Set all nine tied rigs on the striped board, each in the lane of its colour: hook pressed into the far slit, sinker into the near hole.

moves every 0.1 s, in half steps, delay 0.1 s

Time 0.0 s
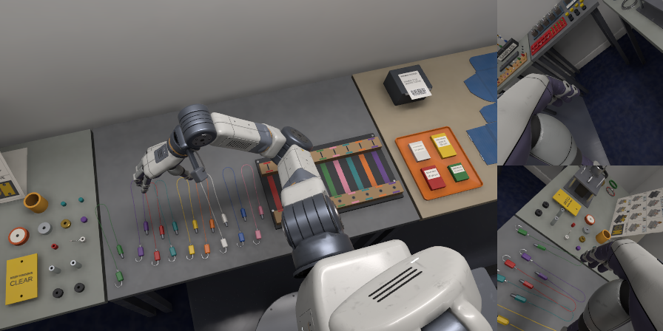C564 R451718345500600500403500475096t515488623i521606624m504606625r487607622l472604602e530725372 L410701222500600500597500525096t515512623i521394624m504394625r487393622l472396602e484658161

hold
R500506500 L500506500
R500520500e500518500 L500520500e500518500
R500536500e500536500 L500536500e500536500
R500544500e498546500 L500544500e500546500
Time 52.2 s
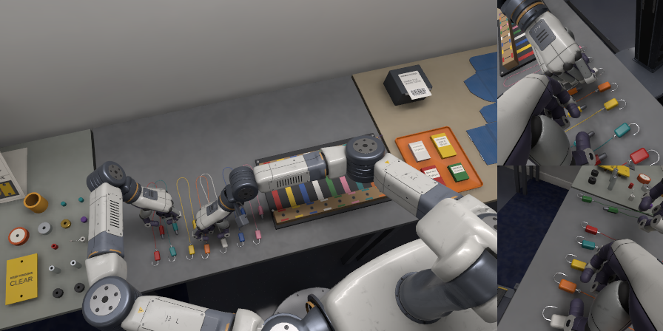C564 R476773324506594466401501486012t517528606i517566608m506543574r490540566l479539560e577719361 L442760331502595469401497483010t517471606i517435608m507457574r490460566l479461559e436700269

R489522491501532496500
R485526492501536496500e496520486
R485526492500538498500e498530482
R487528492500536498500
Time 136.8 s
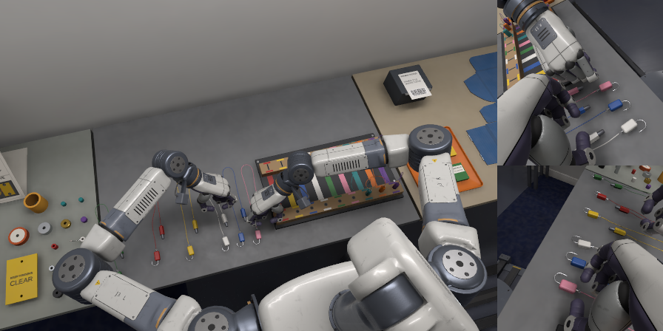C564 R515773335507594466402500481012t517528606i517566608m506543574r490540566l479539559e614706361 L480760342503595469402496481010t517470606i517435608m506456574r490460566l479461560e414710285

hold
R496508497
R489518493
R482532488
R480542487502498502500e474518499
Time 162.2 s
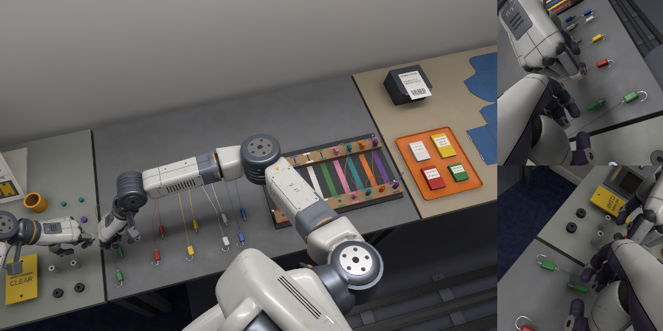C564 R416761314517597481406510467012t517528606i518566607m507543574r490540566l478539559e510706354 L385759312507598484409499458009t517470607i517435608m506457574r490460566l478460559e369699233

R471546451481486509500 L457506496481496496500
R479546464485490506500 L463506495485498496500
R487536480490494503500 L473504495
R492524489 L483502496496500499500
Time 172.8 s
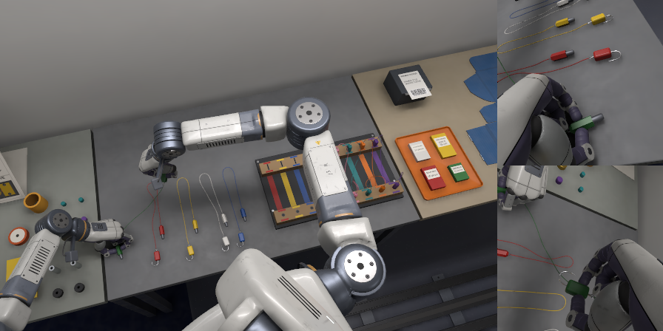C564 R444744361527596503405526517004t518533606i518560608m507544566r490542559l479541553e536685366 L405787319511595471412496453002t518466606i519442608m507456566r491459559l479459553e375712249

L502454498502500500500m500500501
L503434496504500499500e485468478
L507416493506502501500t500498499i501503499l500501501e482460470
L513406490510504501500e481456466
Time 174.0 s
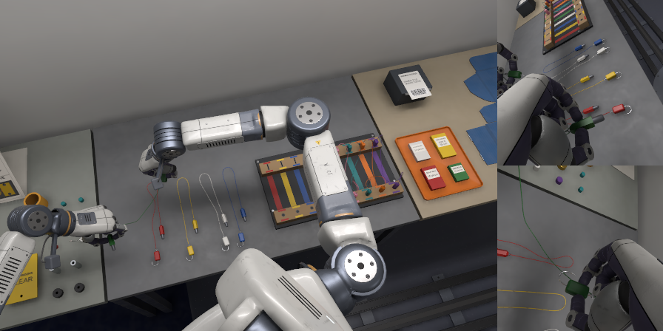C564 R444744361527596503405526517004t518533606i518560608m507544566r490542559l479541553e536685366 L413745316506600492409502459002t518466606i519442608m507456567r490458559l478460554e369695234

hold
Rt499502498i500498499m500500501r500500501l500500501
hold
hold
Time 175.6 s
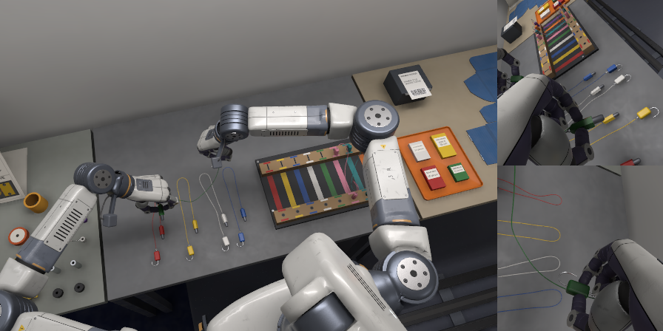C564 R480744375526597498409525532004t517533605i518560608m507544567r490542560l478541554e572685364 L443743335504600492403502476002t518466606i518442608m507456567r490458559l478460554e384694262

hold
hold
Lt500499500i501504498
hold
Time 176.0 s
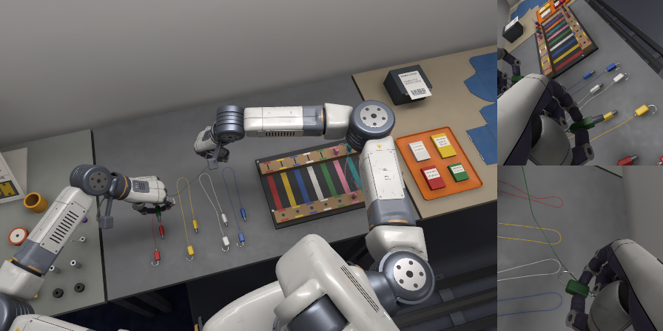C564 R479744374527596498409526532004t518533606i518560608m507544567r490542560l478541554e571685364 L442743335505600492403503475002t518466606i518442608m507456567r490458559l478460554e384694261

hold
hold
hold
hold
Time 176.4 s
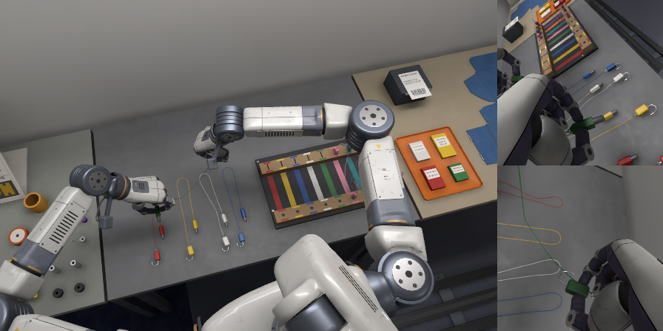C564 R479744374527596498409526532004t518533606i518560608m507544567r490542560l478541554e571685364 L442743335505600492403503475002t518467607i519443608m507456567r490458559l478460554e384694261

hold
hold
hold
hold
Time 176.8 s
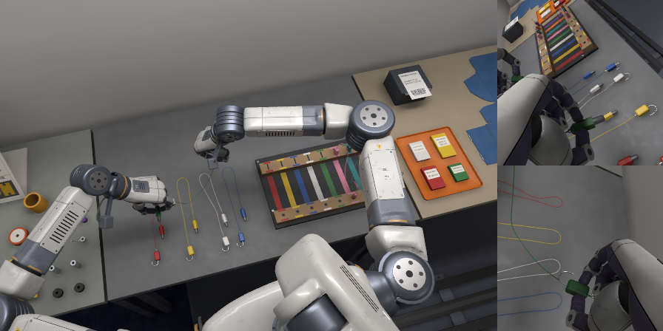C564 R479744374527596498409526532004t518533606i518560608m507544567r490542560l478541554e571685364 L442743335505600492403503475002t518467607i519443608m507456567r490458559l478460554e384694261

R502500500 L502500500
R509500505502502498500 L512500498504500499500
R517500510505504495500 L528500498508502501500
R534500516511508492500 L552500497514504502500
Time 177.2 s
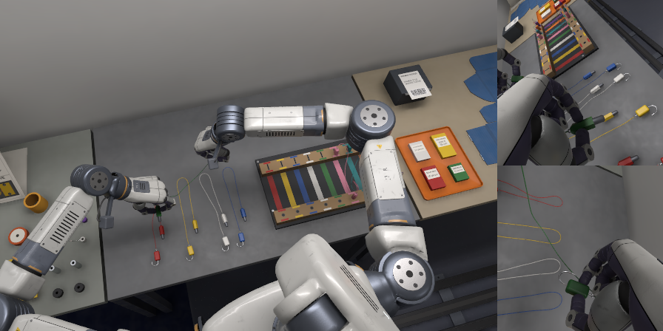C564 R480744375527596499409526533004t518533606i518560608m507544567r490542560l478541554e571685364 L443743335505600493403503475002t518467607i519443608m507456567r490458559l478460554e384694261

R549500522517512490500 L576500496520504501500
R564502530522516485500 L598502495524504501500
R573500535524518483500 L608502494529506502500
R578502538526520482500e534476498 L616504495531506502500e513506541
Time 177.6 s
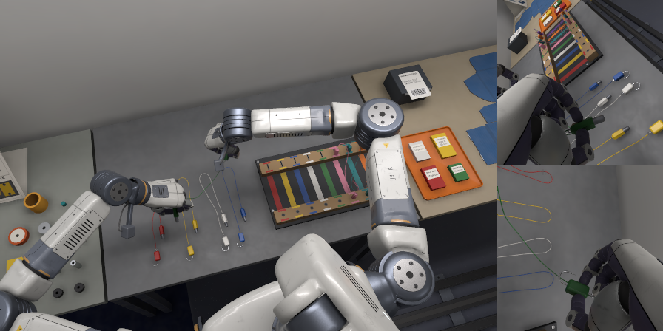C564 R489744379534594506414528542004t518533606i518560608m507544567r490542560l478541554e576683364 L456743335504600505402505478002t518467607i519443608m507456567r490458559l478460554e385696263

R576502538526520482500t499501499i501496498 L616504495533506502500t500497498e519506550
R576502538526520482500i501496499 L616502495533506502500t500496498m500500499r500500499l501499499
R575502536526520482500 L616504493533508502500t500495498i500504498m500500498r500499498l501499498
R577504532526518482500 L614504495531508502500t500496498l500499498
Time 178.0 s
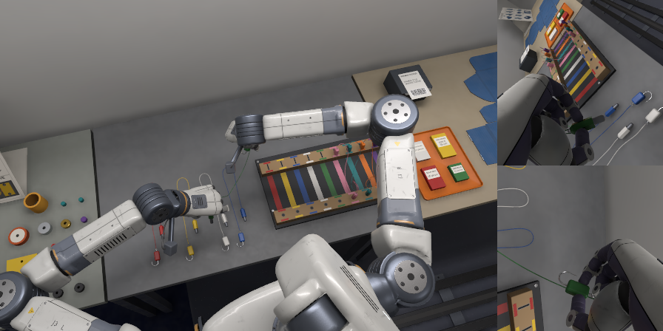C564 R505745387547587517425529559004t517533606i518560608m507544567r490542560l478541554e583679363 L480744334502596527402507484002t518467607i519443608m507456566r490458559l478459554e388698273

R578508524526518480500 L615504499531506502500m500500498r500499498
R583512517526520480500e522492495 L616506505533506502500l500500499
R582514511526520482500 L614508511533506502500t501497499i501503499
R583516505526520482500 L612508520533506502500t501496498i501504498l501500500
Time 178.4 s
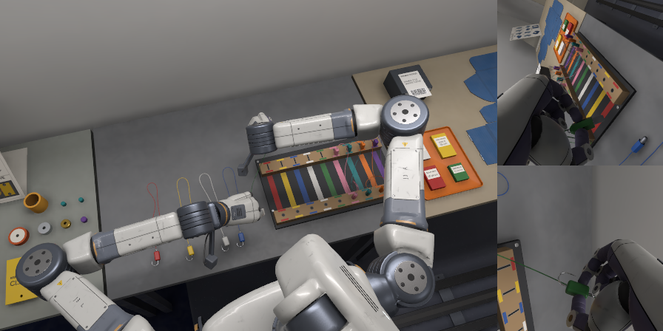C564 R521746393560576525437526573004t517533606i519560608m507544567r490542560l478541554e588678362 L503745335503589546401508491002t517466606i518443608m507456564r490457557l478459552e399706289

R585520501526520480500 L610508526533506502500
R585522499524520481500 L609512530533506502500t501495497i501505497
R585520499526520482500 L611514532533506502500m500499499l500500499
R585520499526518482500e516514496 L609514532533506502500t501494497i501506497
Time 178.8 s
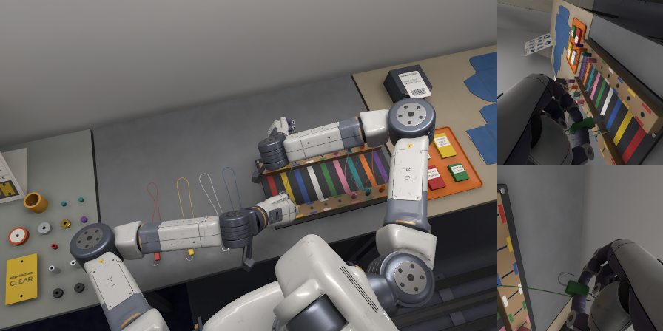C564 R539749394572564528451518585004t517533606i519560608m507544567r490542560l478541554e593680361 L526746340504577564400508497002t518466606i519443608m507456564r490457557l479459552e418719303

R583522501526518480500e514514498 L609514532533506504500t500494497
R577526502524518481500e506520499 L607514532533506504500r500499499
R567534503522518483500 L605516532533506504500
R553542505519516487500 L599522535533508502500e593546502
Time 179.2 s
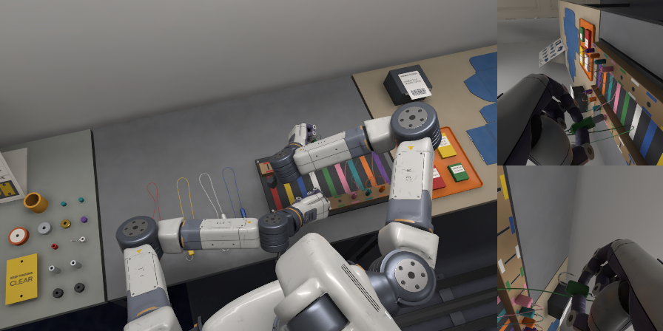C564 R556753394583549528464508593004t517533606i519560608m507544567r490542560l478541554e596683360 L548748347506561579400506502002t518466606i519443607m507455563r490457556l478459551e440727309

R539548507515512490500 L594524536533508502500e590564476
R527550505509506493500 L575528532529506502500e577574456
R514546502505502495500 L558528527525504503500e564568451
R506534501 L537524521519504504500e542544464
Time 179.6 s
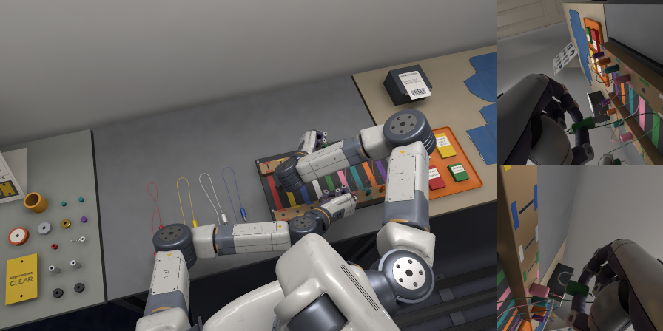C564 R565762395588540525472500596004t517533606i519560608m507544567r490542560l478541554e595690361 L567752354509543590400504508002t518466606i519443607m507455563r490457556l478459551e458738306

R502524500 L522520515512504502500e524522481
R500512500 L509512509508502501500t500495498e507506493
Lt500497499i500503499e502502498
Rt500500501i500497498 Lm500501502r500501501l501500502
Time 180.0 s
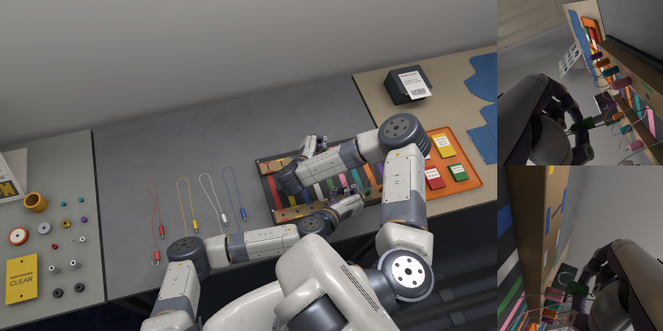C564 R566767395589539526472499596004t517533606i519560608m507544567r490542560l478541554e594694361 L573755357510534593400502510002t518466606i519443607m507455563r490457556l478459551e464744301

Lm500501503r500501502
Lr500501503l501501502
Lm500500502
Rt500501498
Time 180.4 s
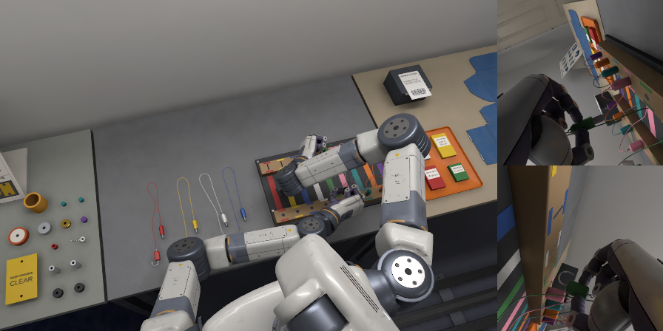C564 R566767395588539526472499596005t517532607i518560608m507544567r490542560l478541554e594694361 L573755357510534594401502510002t518466607i518443608m507456565r490458558l479459553e464744301

hold
hold
R500502500500502500500 L500506500
L500514502
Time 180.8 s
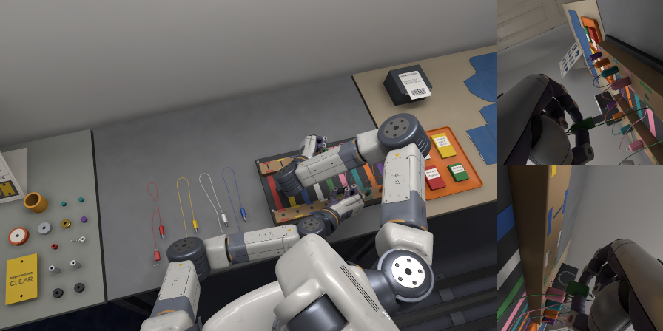C564 R566767395588539526472499596005t517532606i518559607m507544567r490542560l478541554e594694361 L573755357510534594401502510002t518466607i518443608m507456566r490458559l479460553e464744301

R498506500498502500500 L502528502498500498500
R498508502498502500500 L504538501
R498510502498504500500 L504544501
R498508500498504498500 L504546501
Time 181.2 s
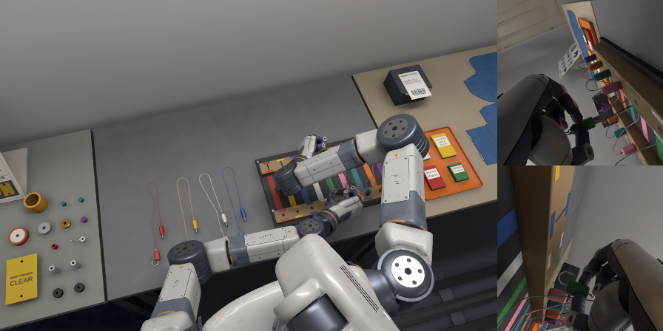C564 R566768395589539524474500597004t517532606i518559607m507544567r490542560l478541554e593694361 L574760357510535593401502510002t518466607i518443608m507456566r490458559l479460553e465746299

R498508500 L502540502500500498500
R500508500498500500500 L502534500
R500508500 L500524502
R502506500 L500518500
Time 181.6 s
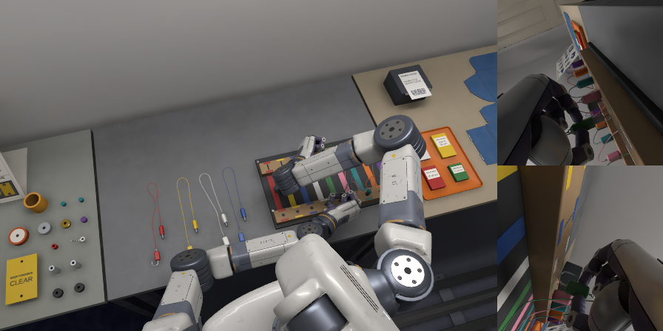C564 R566770395589539522476501597004t517532606i518559607m507544567r490542560l478541554e592696361 L574768358510535593401503510002t518466607i518443608m507456566r490458559l479460553e466750295

R500504500 L500510500
R500504500 L500506500
hold
hold
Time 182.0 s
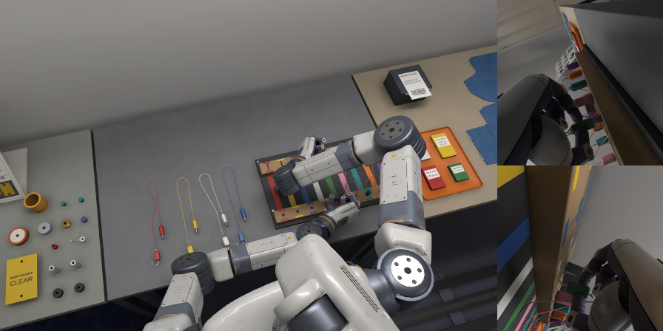C564 R566771395589539522476502597004t517532606i518559607m507544567r490542560l478541554e592696361 L574771358510535593401503510002t518466607i518443608m507456566r490458559l479460553e466751294

hold
R500500500
R500498500 L500496500
R500496500 L500488500
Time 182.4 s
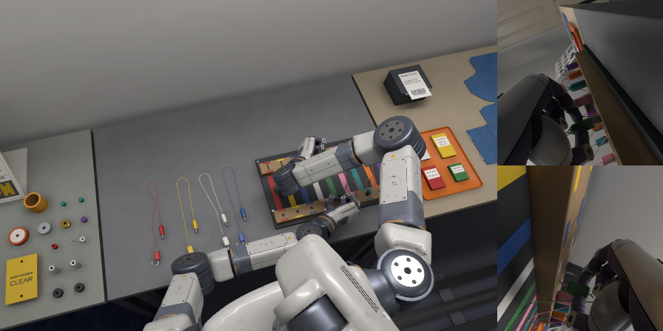C564 R566771395589539522475502597004t517532606i518559607m507544567r490542560l478541554e592696361 L574771358510535593401503510002t518466607i518443608m507456566r490458559l479460553e466751294

R500494500 L500476500
R500492500 L500460500
R500490500 L500450500
R500490500 L500444500
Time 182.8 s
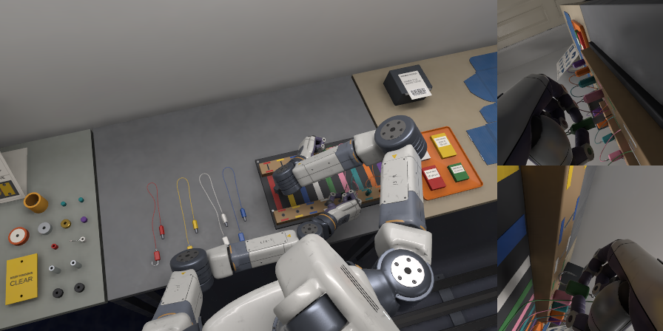C564 R566769395589539522475502597005t517532606i518559607m507544567r490542560l478541554e592696361 L574765358510535593401503510002t518466607i518443608m507456566r490458559l479460553e466750296

R500490500 L500448502
R500490500 L500458500
R500492500 L500474500
L500486500
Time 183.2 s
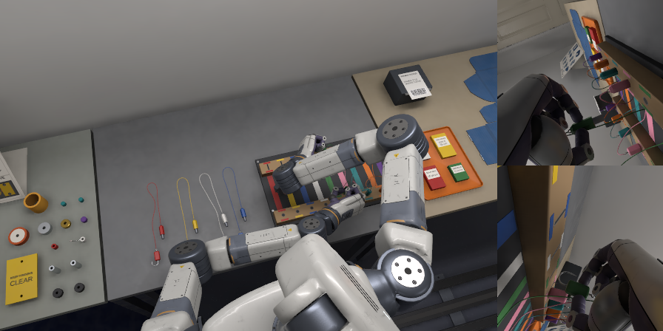C564 R566767395589539522475502597005t517532606i518559607m507544567r490542560l478541554e593695361 L574756358510535593401503510002t518466607i518443608m507456566r490458559l479460553e465746300

hold
hold
hold
R500502500 L500508500
R500504500 L500518500
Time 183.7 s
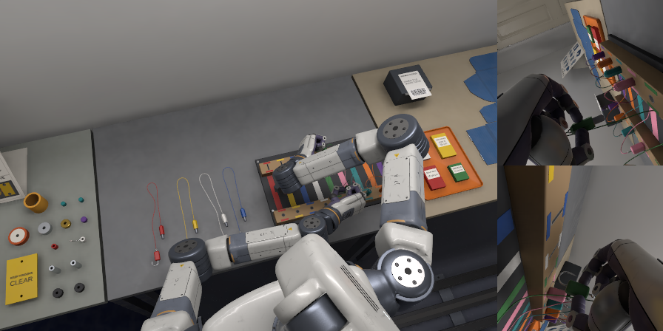C564 R566767395589539522475502597005t517532606i518559607m507544567r490542560l478541554e593694361 L574755358510535593401503510002t518466607i518443608m507456566r490458559l479460553e465745301

R500506500502502500500 L500532500
R500508502 L500542500e500512488
R500508502502500500500 L500548498500500502500
R500508500502500500500e494502501 L500548498
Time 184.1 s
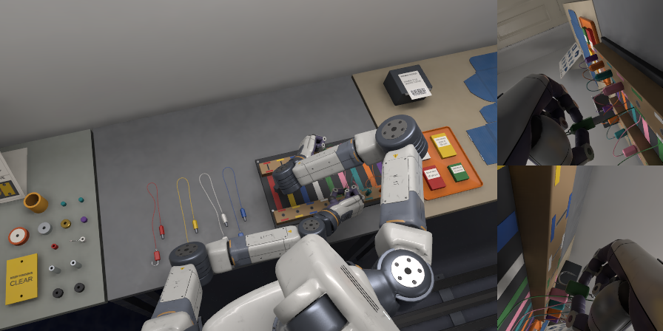C564 R566768395590539521476501597005t517532606i518559607m507544567r490542560l478541554e593695361 L574760358510535593401503510002t518466607i518443608m507456566r490458559l479460553e465747299

R502508498e494504501 L500542500
R500508500502500500500e494504501 L500534500
R500508500e496504501 L500524500
R500506500 L500518500
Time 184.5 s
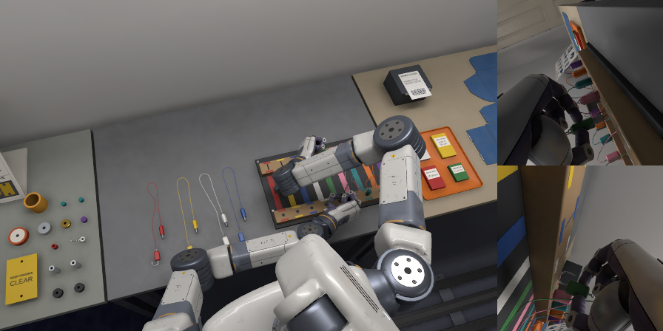C564 R566770395590539522476500597005t517532606i518559607m507544567r490542560l478541554e592696361 L574769358510535593401503510002t518466607i518443608m507456566r490458559l479460553e466750295

R502506500 L500512500
L500506500
L500504500
R500502500
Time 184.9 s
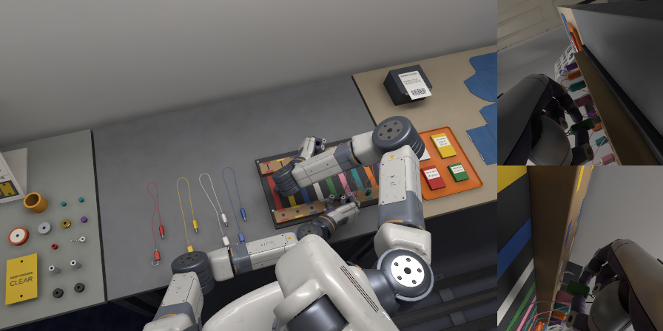C564 R566771395590539522476499597004t517532606i518559607m507544567r490542560l478541554e591697361 L574771358510534593401503510002t517466607i518443608m507456566r490458559l479460553e466751294

hold
Ll500500501
Rt501502500i501497499 Lt501496498i501504498m500500499r500500499l500499500
Rt501501500r500500499 Lt501495498i501505498m500500498r500500498l500499499
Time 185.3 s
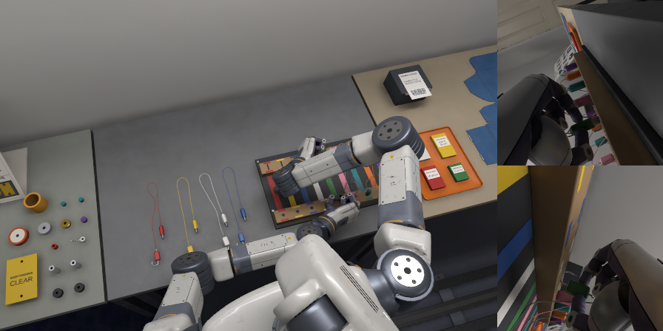C564 R566771395590539522476499597004t517532606i518559607m507544567r490542560l478541554e591697361 L574771357510535593401503510002t517466607i518443608m507456566r490458559l479460553e466751294

Rt501504498i501494497 Lt502489494i502510494m500500499r500500499
Rt501510495i502489494 Lt503480488i504517488
Rt502516492i503484490m500500499l500500499 Lt504473482i505523482
Rt502515493i503485491m500501498r500501498l500501498 Li506523482m500500499r500499499l500500499
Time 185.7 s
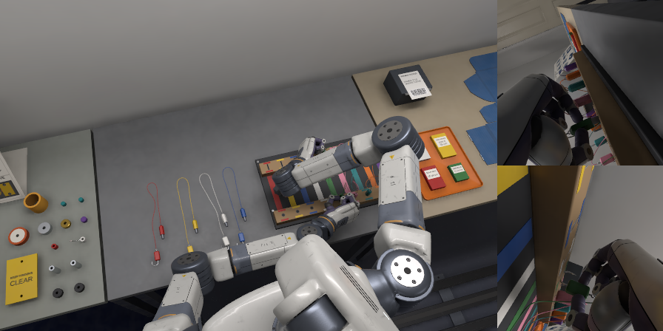C564 R566771395590539522476499597004t518533606i518559607m507544567r490542559l478541554e591697361 L574771358510535593401502510001t517466606i519443608m507456565r490458558l478459552e466751294

Rt502517491i503483489m500500497 Li506524481
Rm500501497r500501498l500501498 Lt504473481m500499498r500499498
Rt502512494i503487492r500501498l500501498 L502502500
Rt502513494i503486491
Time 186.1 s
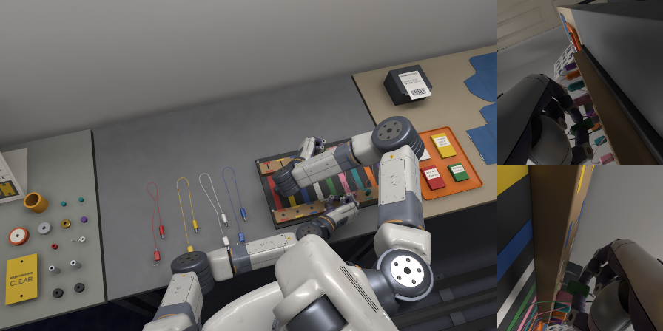C564 R566771395590539522476499597003t518534606i519559608m507545563r490543557l478542552e591697361 L574771358510535593401502510001t518465607i518444608m507455564r490457557l478459551e466751294

R500504500t502515492i503483489
hold
R500508502t502511494i503487492m500500499 L502504502
R500510502t502514493i503485490 L502506502
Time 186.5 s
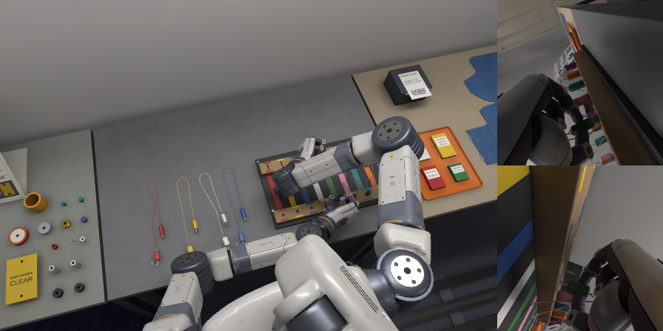C564 R566771395590538522476499597004t518534606i518559608m507545563r490543556l478543550e591697361 L574771357510534593401502510001t518465607i518444609m507455563r490457556l478459551e466751294

R500514502t502517491i503483488 L502508502
R500516500t502519489i503480486m500500501 L502512502
R502522500t504521488i504478484 L502514502
R502524500t505523486i505476482l501499500 L502516502
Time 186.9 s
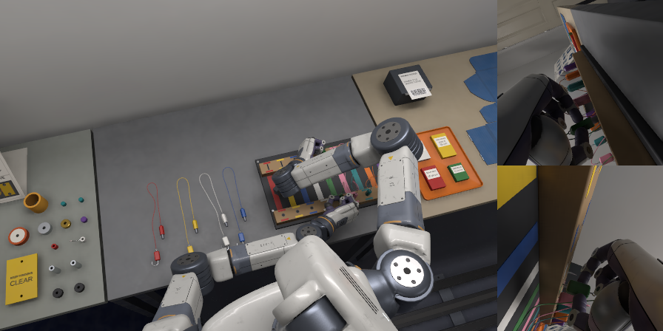C564 R566772395590538522476499597003t516534605i519559608m507545562r490543556l478543550e591698361 L574772357510534593401502510001t517465607i518444609m507455563r490457556l478459551e466751294

R502528502 L500518502
R503526504 L500520502
R503526504t505523485i506477483 L501520504
R504528501 L501522506
